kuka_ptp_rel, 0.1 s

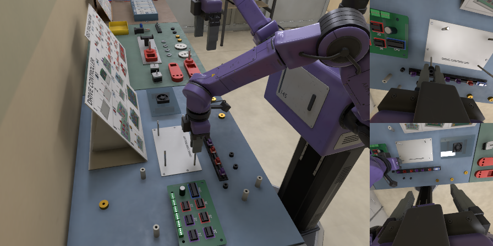R joints 151 47 70 104 5 -134 105, 381 -187 359, 0 0 -100, 0 -100 0, 94. L joints 146 -13 31 95 6 -59 49, 463 -3 92, 0 0 -100, -10 -99 0, 15. Torso joints 656. Base. Camera 707 562 696, -26 -72 -64, -95 32 3

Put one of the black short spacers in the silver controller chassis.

R: PTP_REL {A1 -0.07, A2 -0.01, A3 0.02, A4 0.04, A5 -0.09, A6 0.08, A7 -0.01}
L: PTP_REL {A1 -1.19, A2 0.26, A3 0.18, A4 0.03, A5 -1.63, A6 0.94, A7 0.59}
L: GRIP(0.2)
